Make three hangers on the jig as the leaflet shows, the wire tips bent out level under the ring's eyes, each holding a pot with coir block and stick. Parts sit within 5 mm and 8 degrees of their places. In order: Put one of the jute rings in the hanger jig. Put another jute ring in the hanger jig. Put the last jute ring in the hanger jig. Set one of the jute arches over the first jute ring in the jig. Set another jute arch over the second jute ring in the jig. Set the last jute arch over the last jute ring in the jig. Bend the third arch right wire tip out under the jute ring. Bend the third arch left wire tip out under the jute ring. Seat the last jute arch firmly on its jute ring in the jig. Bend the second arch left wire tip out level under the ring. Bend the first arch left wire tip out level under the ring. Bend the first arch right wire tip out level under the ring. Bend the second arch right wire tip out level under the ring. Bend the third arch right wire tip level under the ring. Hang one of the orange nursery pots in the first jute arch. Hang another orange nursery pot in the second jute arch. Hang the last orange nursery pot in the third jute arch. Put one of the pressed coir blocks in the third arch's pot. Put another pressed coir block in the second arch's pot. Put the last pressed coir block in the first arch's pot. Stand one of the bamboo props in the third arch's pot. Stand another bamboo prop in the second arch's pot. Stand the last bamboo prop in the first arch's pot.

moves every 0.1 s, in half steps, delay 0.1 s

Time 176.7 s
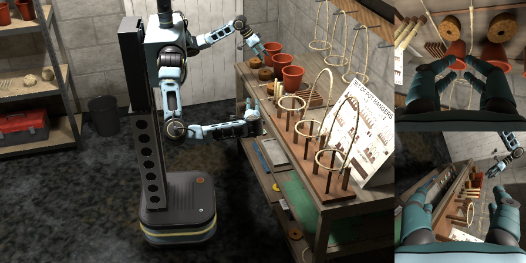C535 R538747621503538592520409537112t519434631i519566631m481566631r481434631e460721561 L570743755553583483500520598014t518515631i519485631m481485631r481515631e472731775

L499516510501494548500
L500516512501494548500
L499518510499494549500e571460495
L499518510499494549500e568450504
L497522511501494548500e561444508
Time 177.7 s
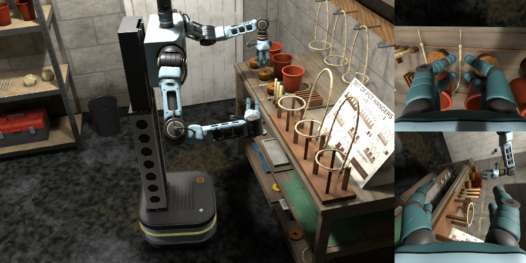C535 R538747621503538592520409537112t519434631i519566631m481566631r481434631e460721561 L569758758498599486481514597014t518515631i519485631m481485631r481515631e495717774

hold
L497508499
hold
hold
hold
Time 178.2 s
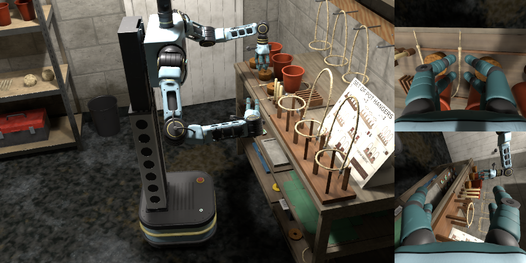C535 R538747621503538592520409537112t519434631i519566631m481566631r481434631e460721561 L569761758498599486481514597014t518515631i519485631m481485631r481515631e495718774

hold
L497498499
L499498498
L499498498
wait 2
L498520497
L496542493
L496566489
L495578487500502500500
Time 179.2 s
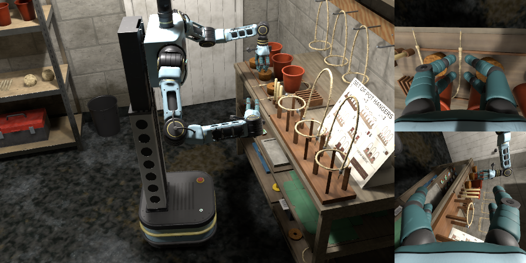C535 R538747621503538592520409537112t519434631i519566631m481566631r481434631e460721561 L569765757498599486481514597014t518515631i519485631m481485631r481515631e494719773

L495582487
L496576489
L497562490
L495548491
L495536496
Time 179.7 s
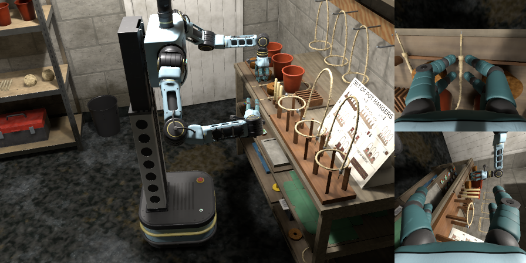C535 R538747621503538592520409537112t519434631i519566631m481566631r481434631e460721561 L569779754497599486482514597014t518515631i519485631m481485631r481515631e494723770

L497528495t500495500i500505500m500504500r500496500
L498524497
L498522497t500495500i500505500m500504500r500496500
Lt500495500i500505500m500504500r500496500
L497506499t500495500i500505500m500504500r500501500
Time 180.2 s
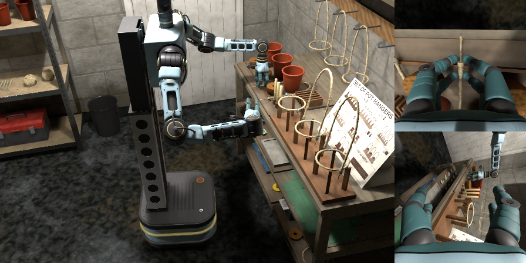C535 R538747621503538592520409537112t519434631i519566631m481566631r481434631e460721561 L568786753497599486482514597005t518511631i519489631m481488631r481512631e494724768

L497490499494500501500t500495500i500503500m500499500
L499478498489500502500t500499499i500502499m500502499r500498499
L500468500486500504500
L500464500484500505500
L503464501484500505500r500498500
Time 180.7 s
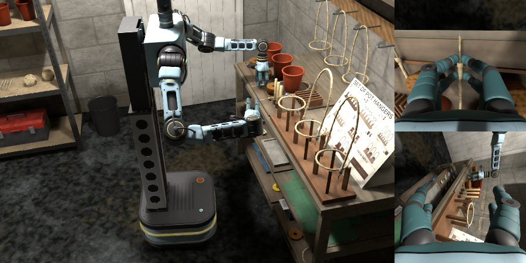C535 R538747621503538592520409537112t519434631i519566631m481566631r481434631e460721561 L568783753496598480482519597001t518508631i519491632m481489631r481511631e494723769

L507466500483500503500
L518472503482500501500
L528476504481498499500
L537480508480498498500
L540482509479498496500
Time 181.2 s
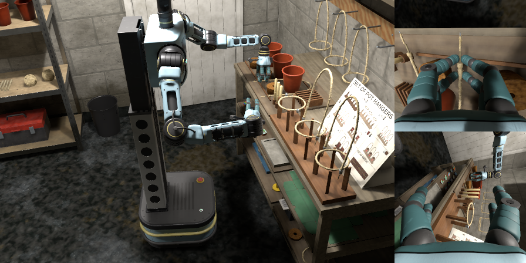C535 R538747621503538592520409537112t519434631i519566631m481566631r481434631e460721561 L572777753494595468481530593001t518508631i519491631m481489631r481511631e499720767

L538484510481498495500
L535486507484498496500
L522490506489498497500
L511494503
hold
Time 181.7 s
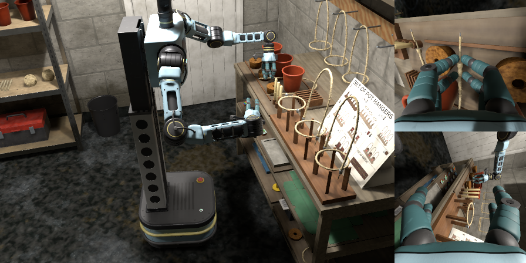C535 R538747621503538592520409537112t519434631i519566631m481566631r481434631e460721561 L579775755497590457481541589001t518508631i519491631m481489631r481511631e506715764

hold
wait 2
Lt500498500i500505498m500504499r500497499
Lt500498499m500505498r500496498
hold
hold
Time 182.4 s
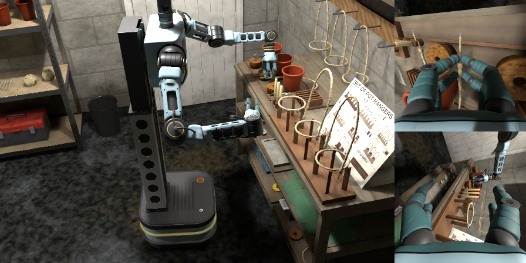C535 R538747621503538592520409537112t519434631i519566631m481566631r481434631e460721561 L580774755497590457481542589001t518508631i519491631m481490631r481510631e507714764

hold
L497500499501500497500
L497502499502500492500
L497502499505500485500
L496504500508500482500
L496504500509500481500
